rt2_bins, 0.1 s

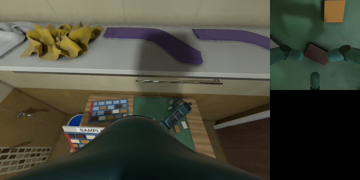R 388 -354 42, 0 -1 -100, -91 41 0, 47, tips 0 -31 136, 27 16 137, -28 16 136. Base. Head 0 57. Camera 100 0 834, 54 0 -84, 0 -100 0

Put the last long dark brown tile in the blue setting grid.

0 128 128 123 128 128 128 175 128 128 128 128 128 128 128 128 128 128 128 128 128 128
